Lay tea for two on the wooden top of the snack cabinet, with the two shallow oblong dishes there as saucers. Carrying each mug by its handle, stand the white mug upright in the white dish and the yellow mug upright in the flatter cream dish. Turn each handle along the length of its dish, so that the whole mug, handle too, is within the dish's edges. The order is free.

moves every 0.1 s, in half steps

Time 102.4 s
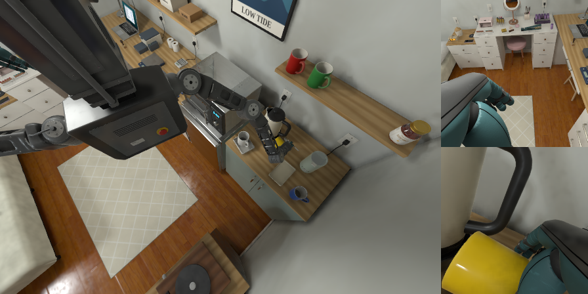C566 R604768367516594530577470555096t515491624i521604625m504603626r487604622e531670378 L305608390537590525586478454096t515512623i521394624m504394625r487393622e276615301

hold
hold
Rt500506501i500493501m500495500r500494500
Rt500512501i500487501m500489500r500488500
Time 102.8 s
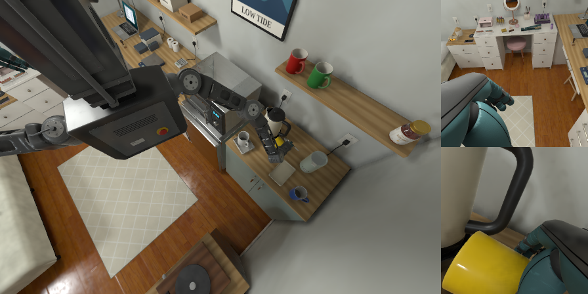C566 R604768367516594530577469555090t516495625i521598626m504600626r487600622e531670378 L305608390537590525586478454096t515512623i521394624m504394625r487393622e276615301

Rt500512500i500488500m500489500r500488500
Rt499509499i500491499m500489499r500488500
Rt499508500i500503500m500495500r500495500
Rt500497500m500499500r500495500
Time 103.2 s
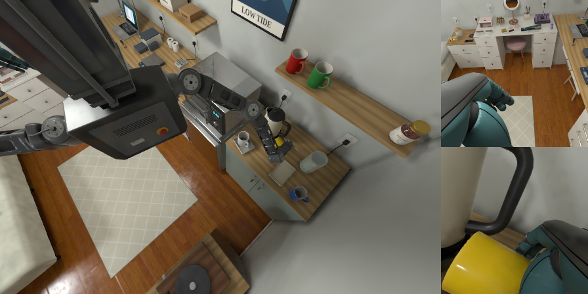C566 R604768367516594529577470555073t515503624i521593626m504590625r488587622e531670378 L304608390537590525586478454096t515512623i521394624m504394625r487393622e276615301

Rt501508500i500495500m500498500
Rt501516500i500488500m500495500
Rt501523499i500486500m500493500
Rm500493499
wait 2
R499500490
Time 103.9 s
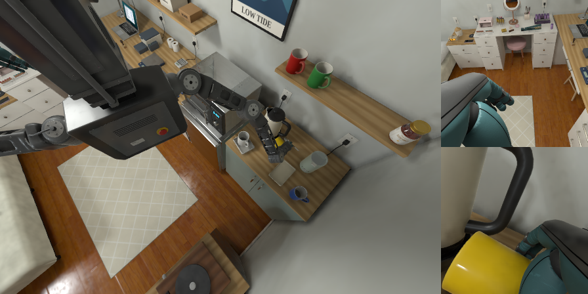C566 R604768367516594529577470555070t515505625i521590626m504590625r487585622e531670378 L305608390537590525586478454096t515512623i521394624m504394625r487393622e276615301

R496500478500500498500
R487502465
R478500458498502498500
R467500455
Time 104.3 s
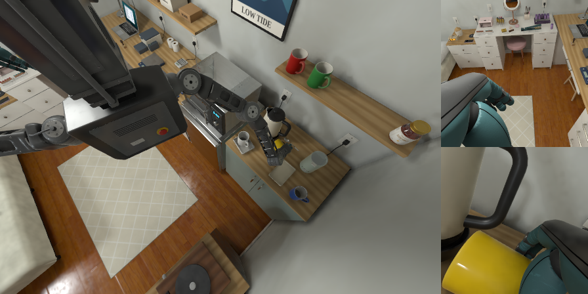C566 R602768362517594529577469555070t516505625i521590626m504590625r487585622e530671375 L305608390537590525586478454096t515512623i521394624m504394625r487393622e276615301

R458500456
R454502460
R450502465
R448502465
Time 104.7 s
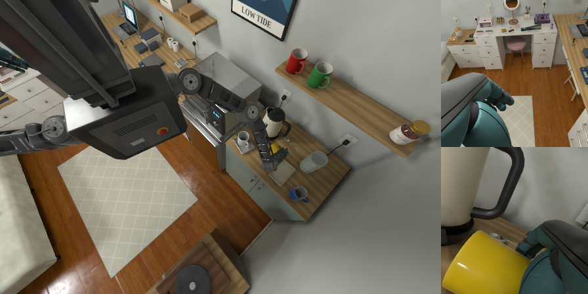C566 R594768353518594529577469555070t516505625i521590626m504590625r487585622e530671375 L305608390537590525586478454096t515512623i521394624m504394625r487393622e276615301

R449502467t499520499i500487500r500497500
R455502470
R461502476
R468502481
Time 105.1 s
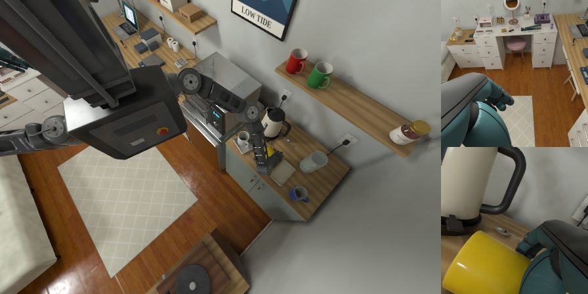C566 R586768348518594529577469555070t516505625i521590626m504590625r487585622e530671374 L305608390537590525586478454096t515512623i521394624m504394625r487393622e276615301

R477502486t500515499i500490500m500494499
Rt500505500i500497500m500498500r500499500
R496502496t500499500i500501500m500501500r500501500
Rt500497500i500503500m500503500r500504500
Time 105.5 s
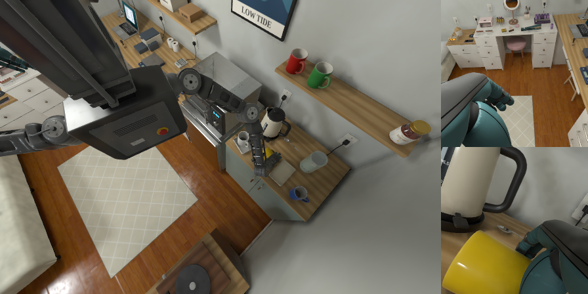C566 R582768346517594529577469555071t516504624i521591625m504591625r487585622e529672374 L305608390537590525586478454096t515512623i521394624m504394625r487393622e276615301

Rt500495500i500504500m500505500r500505500
R500500500t500488499i500509500m500512500r500514500
Rt500490500i500508500m500511500
Rm500505500r500510500
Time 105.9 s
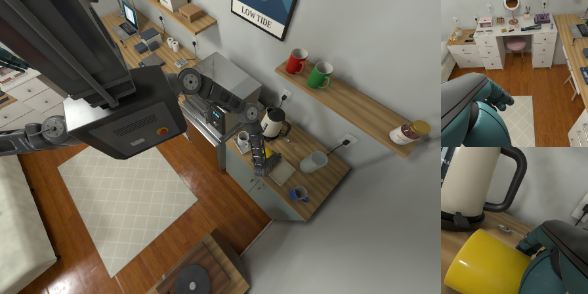C566 R581768345517594529578469555094t516493624i521602625m504603625r487598622e529672374 L305608390537590525586478454096t515512623i521394624m504394625r487393622e276615301

hold
hold
Rm500499500
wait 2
R497500506492502497500
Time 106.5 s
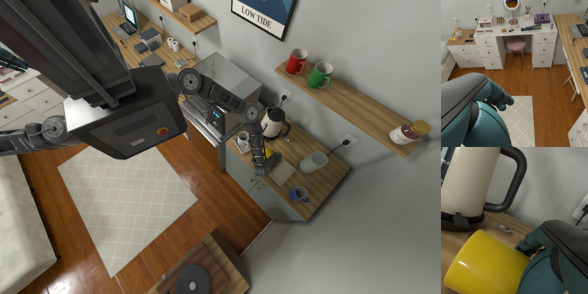C566 R582768345517594529578469555096t516492624i521603625m504603625r487602622e529672374 L305608390537590525586478454096t515512623i521394624m504394625r487393622e276615301

R493502513483504496500
R494502519479506494500
R494502517480506496500
R493502515478506496500
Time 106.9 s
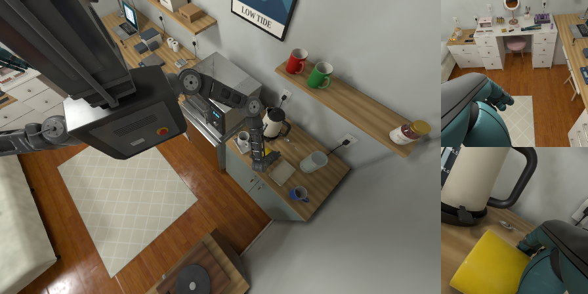C566 R581768347522596516578473556096t516492624i521603625m504603625r487602622e532668383 L304608390537590525586478454096t515512623i521394624m504394625r487393622e276615301

R493502515478504496500
R491502515477504494500
R491502515479504494500
R494502517479506494500
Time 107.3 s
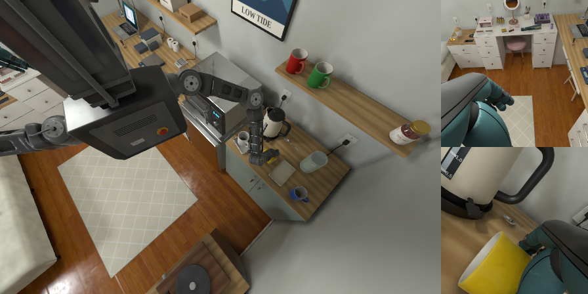C566 R579768350526597501579479557096t516492624i521603625m504603625r487602622e534664391 L305608390537590525586478454096t515512623i521394624m504394625r487393622e276615301

R495502515479506494500
R493502515479506494500
R493502515480504496500
R495502513482504498500
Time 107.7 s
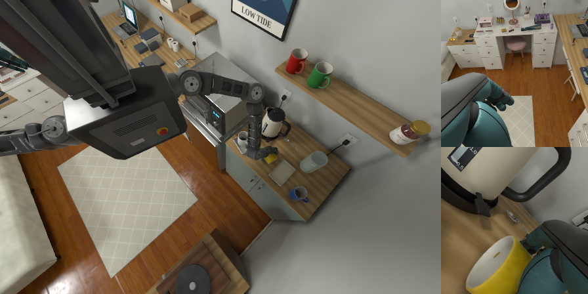C566 R578768352529595486581483557096t516492624i521603625m504603625r487602622e535660398 L305608390537590525586478454096t515512623i521394624m504394625r487393622e276615301

R497502510488504497500
R496502504494502499500
hold
hold
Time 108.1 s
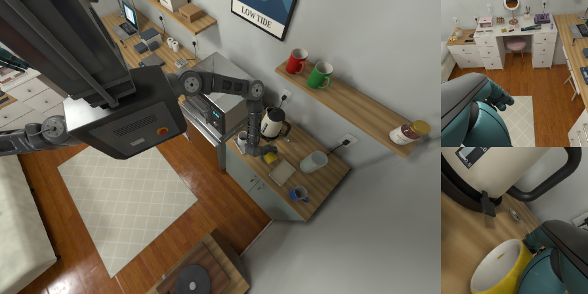C566 R578769353530593480581486556096t516492624i521603625m504603625r487602622e535658400 L304608390537590525586478454096t515512623i521394624m504394625r487393622e276615301

Rt499506500i500494500m500494500r501495500
Rt499512500i500488500m500488500r501489500
Rt500511500i500489500m500488500r500489500
Rt500510500i500489500m500488500r500489500
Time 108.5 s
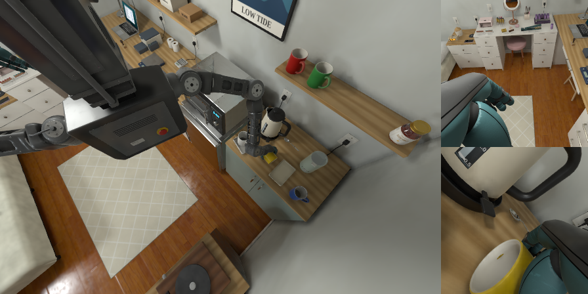C566 R578769353530593480581486556074t515502625i521591625m504591625r488591622e535658400 L305608390537590525586478454096t515512623i521394624m504394625r487393622e276615301

Rt500501500i500499500m500501500r500496500
Rt500513501i500495501m500499500
Rt501526500i500490501m500497500r500498500
Rt501529498i499486500m500493499
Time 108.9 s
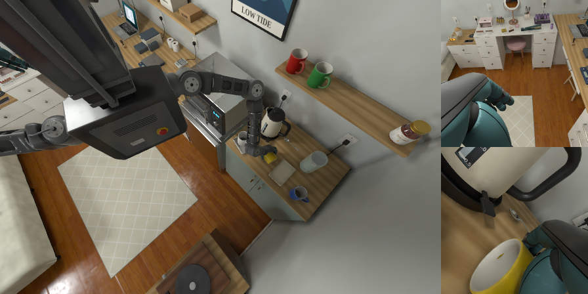C566 R578769353530593480581486556072t515505625i521591626m504591625r488590622e535658400 L305608390537590525586478454096t515512623i521394624m504394625r487393622e276615301

Rt501528497i499483499m500490499r500496500
hold
Rt500528497i500483500
Rr500496500
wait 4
R504498498
hold
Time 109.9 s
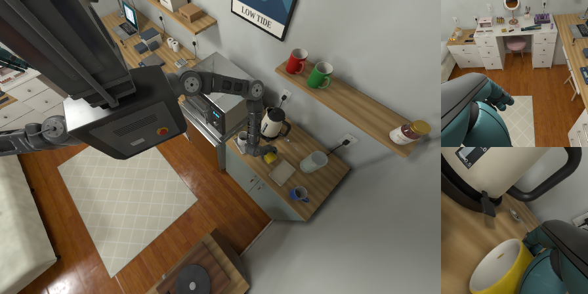C566 R578769353530593480581486556070t516505625i521590626m504590625r487589622e535658400 L304608390537590525586478454096t515512623i521394624m504394625r487393622e276615301

Rt499528497
hold
hold
R500496500502504502500
R498492500506508503500
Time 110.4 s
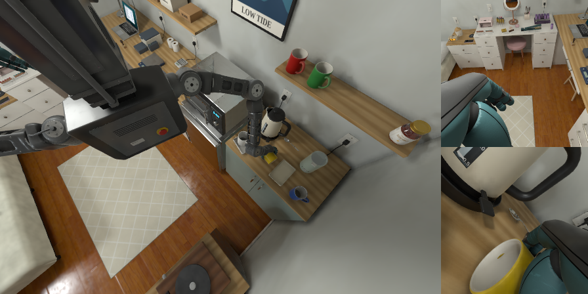C566 R578769353529593480582486556070t515505625i521590626m504590625r487589622e535658400 L304608390537590525586478454096t515512623i521394624m504394625r487393622e276615301

R498488500513514507500
R498486500517516510500
R498482498521520512500
R498478498525524512500
